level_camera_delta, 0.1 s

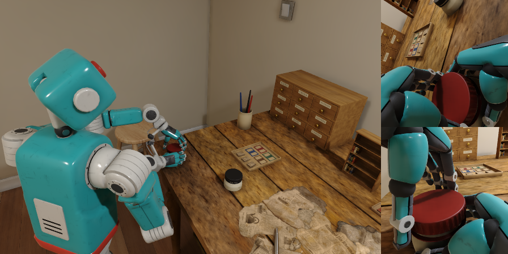R -64 620 781, 6 48 87, 99 -13 0, 53, tips 10 0 82, 14 62 83, 2 63 83, -8 62 80, -18 59 71. L -65 594 782, 1 100 0, -99 1 10, 63, tips 10 6 82, 14 -69 82, 3 -68 83, -8 -68 81, -18 -65 69. Camera 1403, 0 54 84, 100 1 0

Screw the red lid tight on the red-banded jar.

R500501500500500500485t502525498i500488501m501494500r500496500l500500500 L501497500500497500500t500500500i500499499m500499500r500499500l500499500
